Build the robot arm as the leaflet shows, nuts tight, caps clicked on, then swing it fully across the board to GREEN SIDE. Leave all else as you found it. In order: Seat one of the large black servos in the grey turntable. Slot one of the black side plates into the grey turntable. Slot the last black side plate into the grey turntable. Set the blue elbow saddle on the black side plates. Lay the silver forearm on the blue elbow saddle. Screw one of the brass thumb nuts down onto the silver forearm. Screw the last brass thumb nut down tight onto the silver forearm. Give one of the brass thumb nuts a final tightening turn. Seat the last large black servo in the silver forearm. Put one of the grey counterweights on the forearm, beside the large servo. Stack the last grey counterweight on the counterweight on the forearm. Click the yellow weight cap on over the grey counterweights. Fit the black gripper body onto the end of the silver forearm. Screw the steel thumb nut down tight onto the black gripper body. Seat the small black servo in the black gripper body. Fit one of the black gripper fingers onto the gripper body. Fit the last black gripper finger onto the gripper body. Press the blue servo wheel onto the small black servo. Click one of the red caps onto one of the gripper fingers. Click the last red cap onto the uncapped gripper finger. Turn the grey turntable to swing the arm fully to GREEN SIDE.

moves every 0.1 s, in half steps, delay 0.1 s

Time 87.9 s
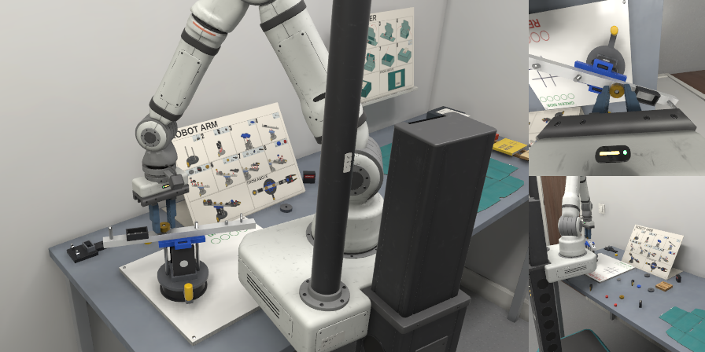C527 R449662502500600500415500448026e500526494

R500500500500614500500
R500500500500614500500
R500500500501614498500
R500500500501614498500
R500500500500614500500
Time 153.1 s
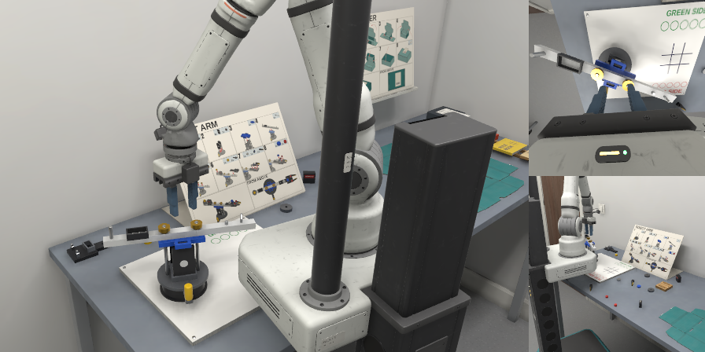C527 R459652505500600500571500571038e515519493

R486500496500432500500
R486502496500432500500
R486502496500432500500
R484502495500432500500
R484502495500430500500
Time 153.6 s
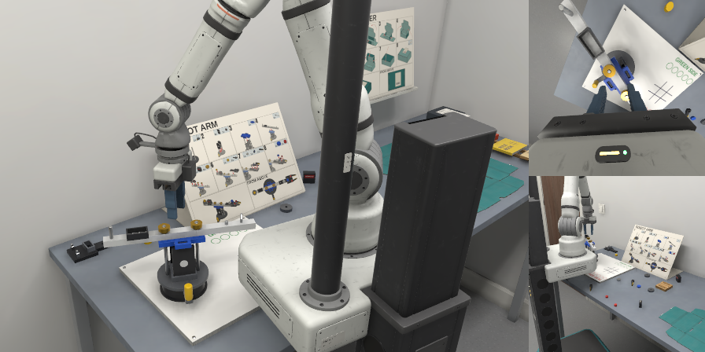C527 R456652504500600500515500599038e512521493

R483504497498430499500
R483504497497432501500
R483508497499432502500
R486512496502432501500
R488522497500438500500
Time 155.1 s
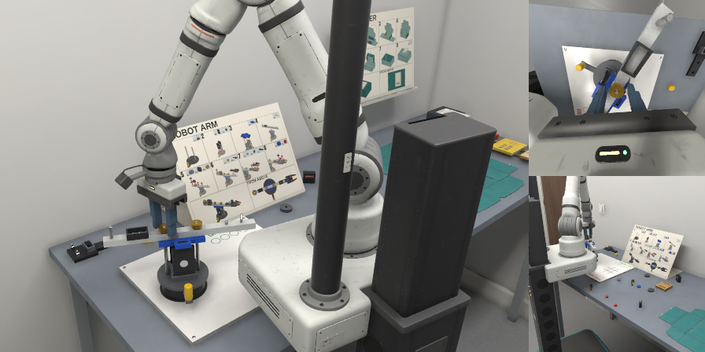C527 R449663503500600500424500565038e499527494

R499498497499544502500
R500500500500586500500
R502500501500608500500
R500500500500612500500
R500500500498612499500
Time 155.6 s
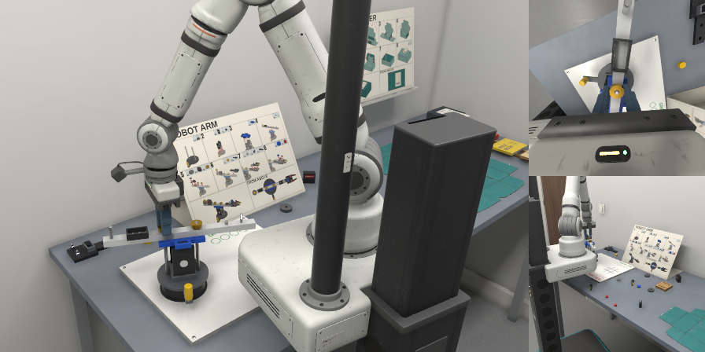C527 R449663502498600501466499594025e500526494

R500500500498612499500
R500500500498612499500
R500500500500612500500
R500500500500612500500
R500500500500612500500
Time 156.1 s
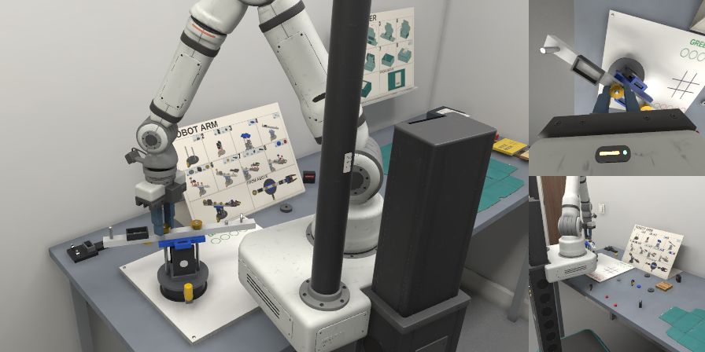C527 R449663502499600501562500578024e500526494

R500500500500612500500
R500500500498612499500
R500500500498614499500
R500500500500606500500
R500500500500568500500
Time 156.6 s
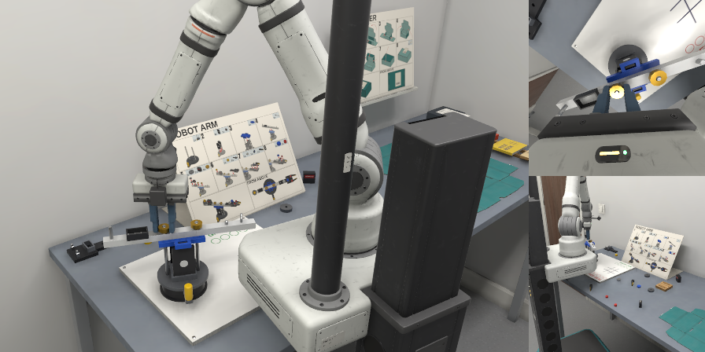C527 R449663502499600500599501488024e499527494

R500500500500528500500
hold
hold
R500500500500544500500
R500500500500584500500
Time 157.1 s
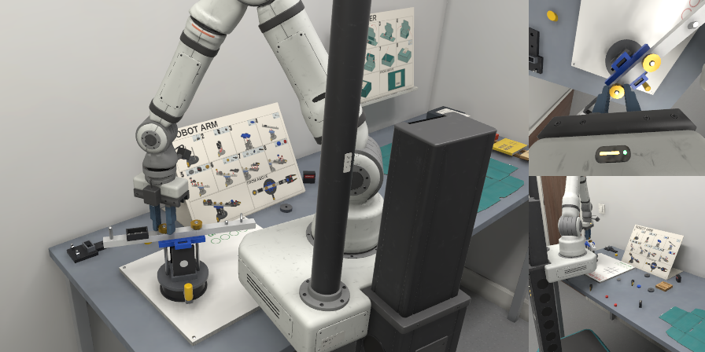C527 R449663502499600500592501460025e499527494

R500500500500602500500
R500500500500604500500
R500500500500602500500
R500500500500594500500
R501500498500562500500
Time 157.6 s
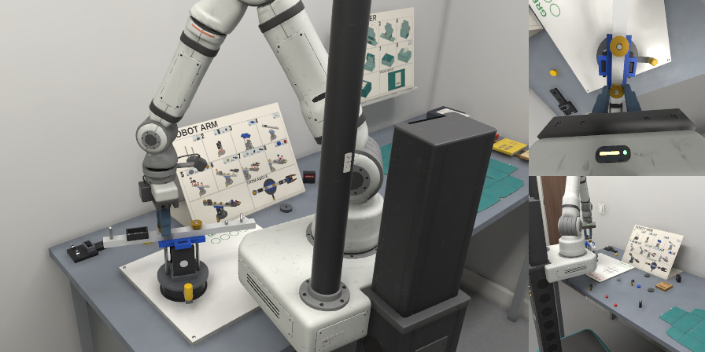C527 R449663502499600500530500405026e499527494

hold
hold
hold
R503500499500500500510
R503500499500500500508
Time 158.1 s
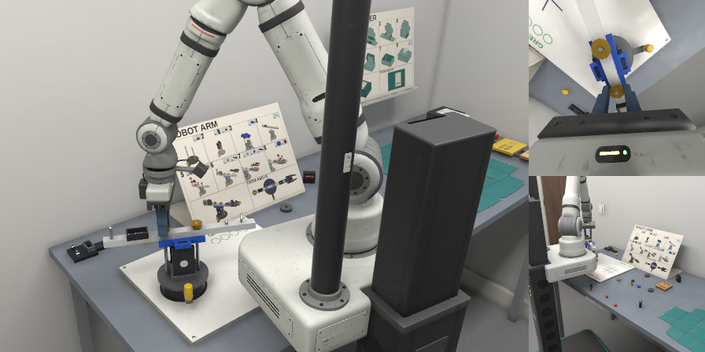C527 R449663502499600500504500400026e499526494

R500500500
hold
hold
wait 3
R500498500
R500496500
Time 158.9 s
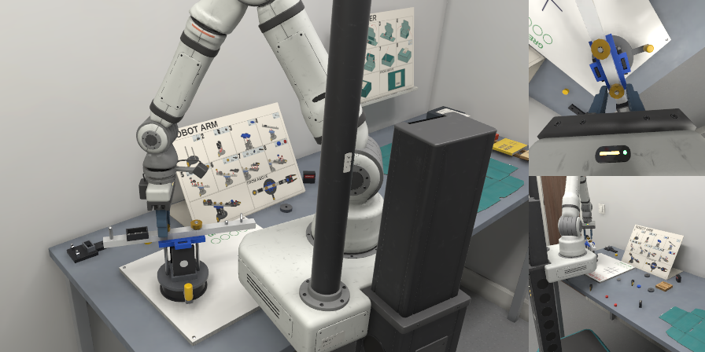C527 R449663502499600500504500400034e499527494

R500486500
R500468500
R508448510500494500500
R520430529500484500500
R537438555500472500500
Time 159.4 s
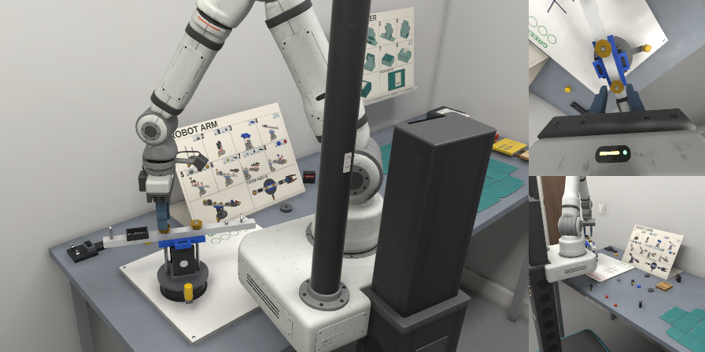C527 R449657503499600500505500400034e505524493

R554472581500462500500
R564504599501456498500
R567514606501450498500
R568516604500446500500
R568516604500444500500
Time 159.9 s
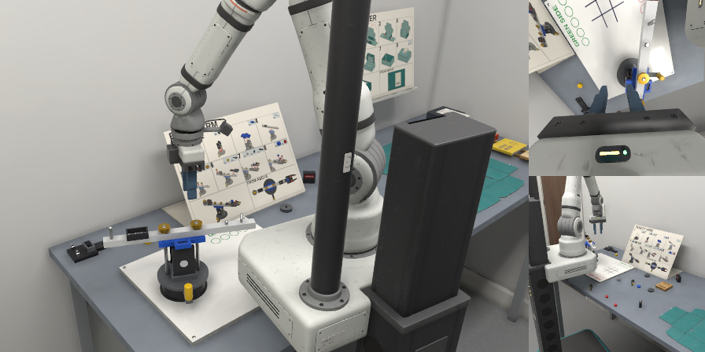C527 R463650524499600500539500408034e517519500

R568518604503440499500
R568518604503436499500
R568518604503434499500
R568518604503432499500
R568518604503430499500
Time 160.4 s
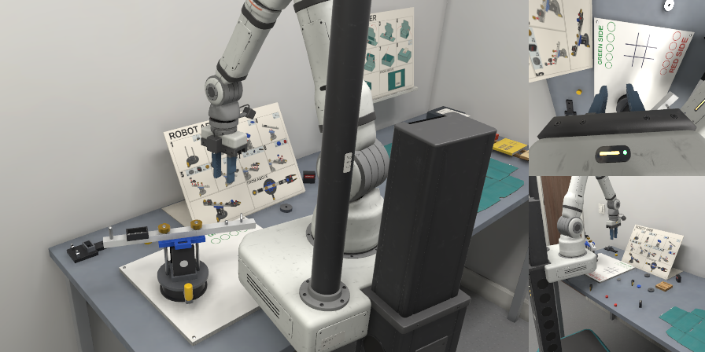C527 R482655552499600500582501443034e521521512

R566516603501430498500
R566516603501430498500
R565518602502428501500
R565518602502428501500
R566516603503430499500
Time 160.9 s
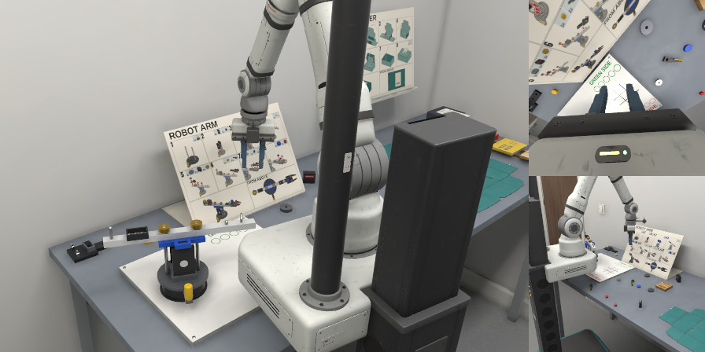C527 R500659579499600500600501504034e526526529

R566518603503430499500
R565518605503430499500
R567518606503432499500
R567518606503432499500
R567518606503434499500
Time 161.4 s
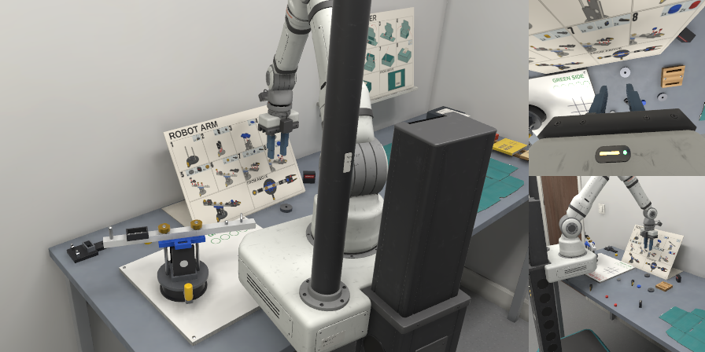C527 R518663606499600500578501563034e533535545

R567518606503438499500
R567520606501442498500
R567522606501444498500
R564536599502448501500
R557560588502452501500
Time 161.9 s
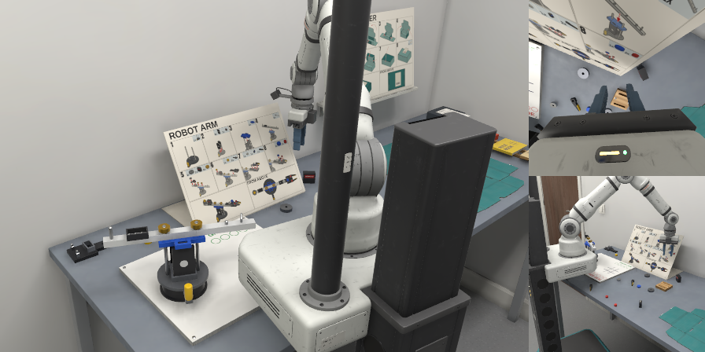C527 R536668633499600500532500595034e542549562

R541582564503460499500
R522594537503468499500
R508584514503476499500
R502562504
R500536500
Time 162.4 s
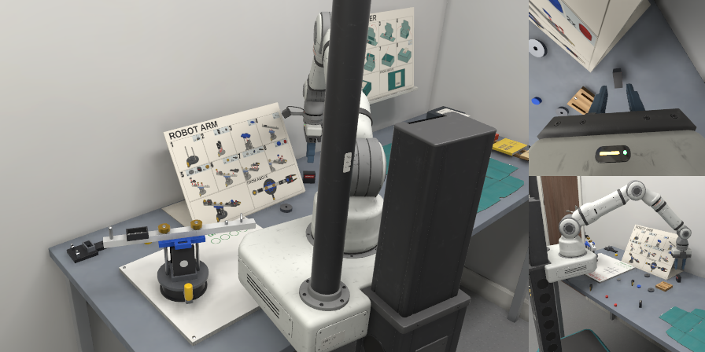C527 R546687648499600500498500600034e547569576

R498516499
R498504499500498500500
hold
R500500500500500500500
hold
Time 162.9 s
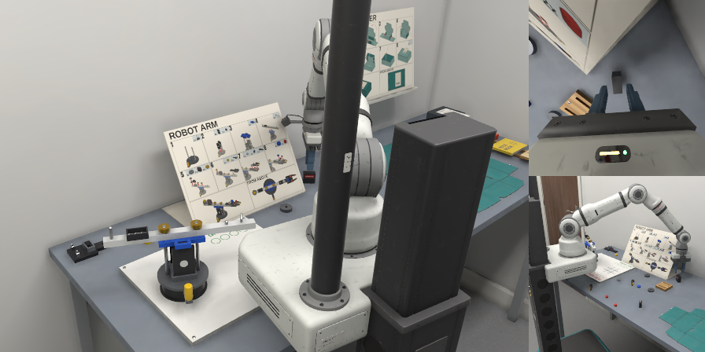C527 R546692648499600501496499600034e546572577

R501498498
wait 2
R500500500
R500502500
R502512501
R502526501
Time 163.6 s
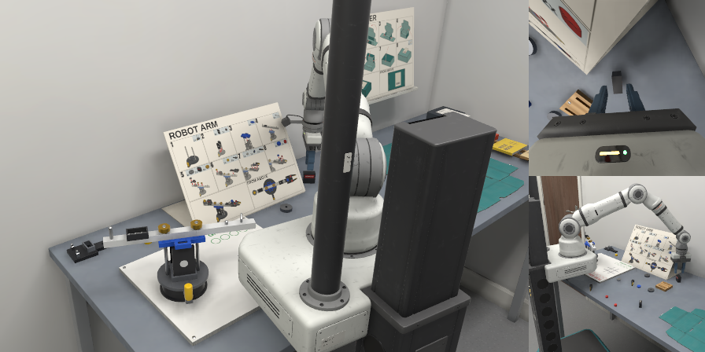C527 R546692648499600501497499600034e547572577

R503536499500502500500
R502538501
R502534501
R500526500
hold
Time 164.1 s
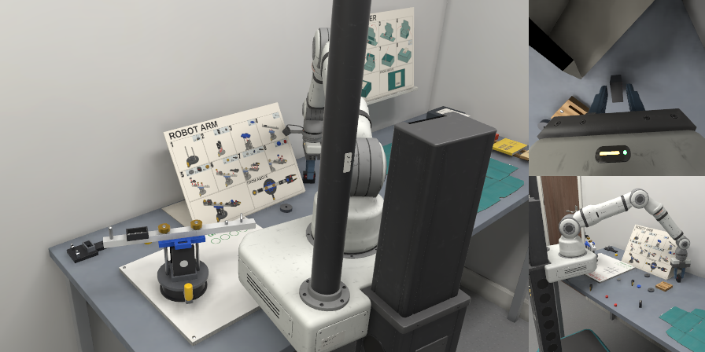C527 R546701648499600501498499600034e547578580

R498504499
R500500500
hold
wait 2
R501498498
hold
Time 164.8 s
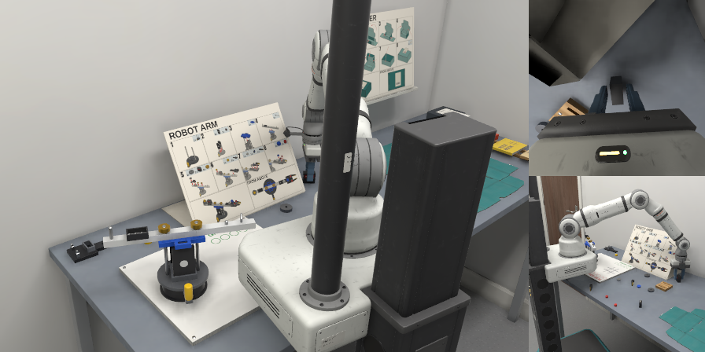C527 R546703648499600501498499600034e547580580

hold
hold
R500498500500500500466
hold
hold
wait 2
